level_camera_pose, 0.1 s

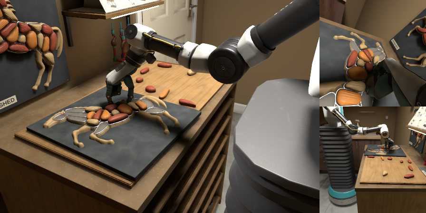R -141 419 816, 0 100 0, -94 0 -35, 26, tips 15 18 124, 15 75 125, 7 44 71, -10 40 63, -21 39 57. Base. Camera 471, -1 47 88, 100 1 0
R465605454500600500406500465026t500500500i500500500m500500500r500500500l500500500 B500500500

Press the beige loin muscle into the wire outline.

R465604454500600500406500465010t501509499i501490498m500500497r500500497l501500498
